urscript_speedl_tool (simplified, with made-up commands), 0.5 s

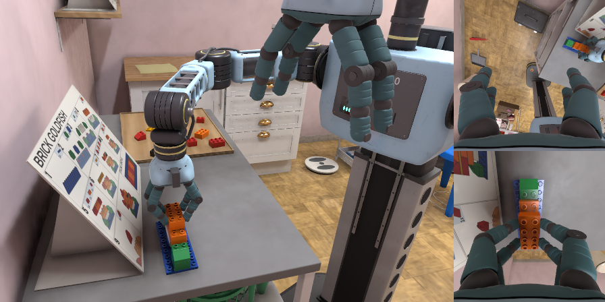R -91 423 555, 2 100 -1, 95 -2 31, 25, tips 19 -20 130, 19 21 131, -19 21 131, -19 -20 131. L 95 105 330, 0 100 0, -61 0 79, 112, tips 19 66 131, 19 -66 131, -19 -66 131, -19 66 131. Base. Camera 511, 2 45 89, 100 -4 0

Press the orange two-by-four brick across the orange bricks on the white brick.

right: speedl(in_tool([-0.002, -0.002, 0.027, -0.01, 0.01, 0.00]), a=5)
right: rq_move(232)
right: set_thumb([0.000, 0.000, 0.000])
right: set_index([0.000, 0.000, 0.000])
right: set_middle([0.000, 0.000, 0.000])
right: set_ring([0.000, 0.000, 0.000])
left: speedl(in_tool([-0.002, -0.001, 0.000, 0.00, 0.00, 0.00]), a=5)
left: rq_move(0)
left: set_thumb([0.000, 0.000, 0.000])
left: set_index([0.000, 0.000, 0.000])
left: set_middle([0.000, 0.000, 0.000])
left: set_ring([0.000, 0.000, 0.000])
set_base([0.000, 0.000, 0.000])
